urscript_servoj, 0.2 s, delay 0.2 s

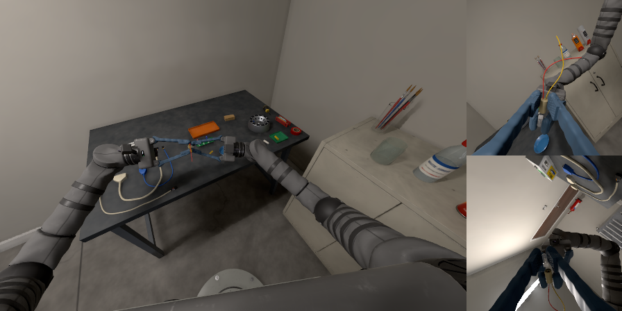R joints 35 20 -42 84 145 -57 66, 553 86 206, 6 99 15, -71 15 -68, 8. L joints 24 40 -22 103 -73 70 -133, 511 99 247, 11 -99 0, -70 -7 -71, 12. Camera 99 -10 626, 68 -8 -73, -12 -99 0
servoj([0.6115, 0.3426, -0.7365, 1.4665, 2.5355, -0.9974, 1.1553]) # right
rq_move(238) # right
servoj([0.4238, 0.7026, -0.3866, 1.7900, -1.2739, 1.2165, -2.3253]) # left
rq_move(230) # left

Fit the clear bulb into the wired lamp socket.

servoj([0.6063, 0.3436, -0.7374, 1.4853, 2.5392, -0.9920, 1.1650]) # right
rq_move(255) # right
rq_move(254) # left
